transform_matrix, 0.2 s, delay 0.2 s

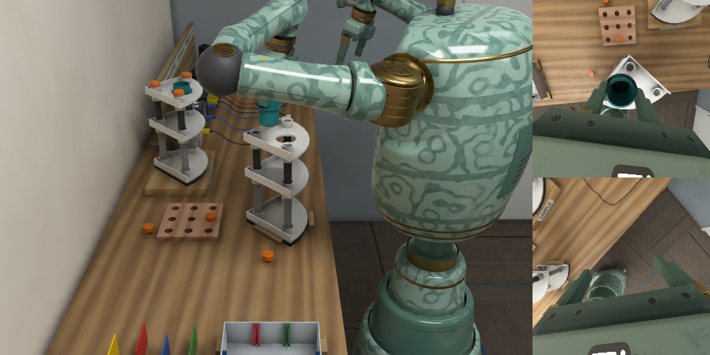R 419 -309 337, 27 0 -96, 0 -100 1, 110. L 386 157 369, 21 6 -98, 27 -96 -1, 48. Base. Camera -344 1190 850, 51 -71 -48, -82 -58 -2
right matrix: 0.963 0.003 0.269 0.419 0.005 -1.000 -0.005 -0.309 0.269 0.006 -0.963 0.337; gripper: 0.110
left matrix: 0.939 0.273 0.207 0.386 0.266 -0.962 0.064 0.157 0.216 -0.006 -0.976 0.369; gripper: 0.048
base: 0.000 0.000 0.000

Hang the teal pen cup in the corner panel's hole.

right matrix: 0.963 0.003 0.270 0.419 0.005 -1.000 -0.003 -0.309 0.270 0.005 -0.963 0.337
left matrix: 0.951 0.228 0.209 0.371 0.222 -0.974 0.049 0.109 0.215 0.000 -0.977 0.355; gripper: 0.046
